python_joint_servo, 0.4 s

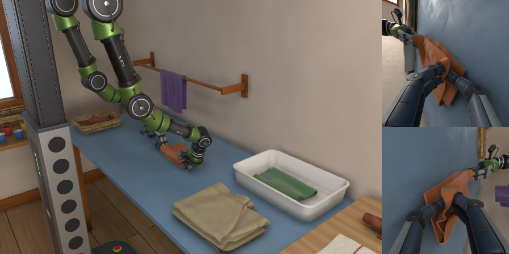R joints 10 8 53 19 -68 -99, 450 -133 32, 7 84 -53, 15 52 84, 0, tips 0 -5 145, 12 6 147, -12 5 147. L joints 2 10 50 21 -64 -92, 464 80 31, 7 -85 -53, -16 51 -84, 0, tips 0 6 145, 12 -6 147, -12 -4 147. Torso joints 835. Base. Camera -387 -1349 811, 54 75 -38, 80 -60 -3
right.servo_j([0.174, 0.138, 0.923, 0.331, -1.181, -1.735])
right.gripper.move(0.000)
right.move_thumb(0.000, -0.005, 0.145)
right.move_index(0.012, 0.006, 0.147)
right.move_middle(-0.012, 0.005, 0.147)
left.servo_j([0.032, 0.170, 0.872, 0.361, -1.123, -1.614])
left.gripper.move(0.000)
left.move_thumb(0.000, 0.006, 0.145)
left.move_index(0.012, -0.006, 0.147)
left.move_middle(-0.012, -0.004, 0.147)
torso.move(0.835)
base.move(0.000, 0.000, 0.000)

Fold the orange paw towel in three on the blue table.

right.servo_j([0.177, 0.139, 0.905, 0.336, -1.157, -1.753])
right.move_thumb(0.000, 0.024, 0.127)
right.move_index(0.012, -0.019, 0.134)
right.move_middle(-0.012, -0.019, 0.134)
left.servo_j([0.031, 0.174, 0.854, 0.359, -1.097, -1.634])
left.move_thumb(0.000, -0.024, 0.127)
left.move_index(0.012, 0.018, 0.133)
left.move_middle(-0.012, 0.020, 0.134)
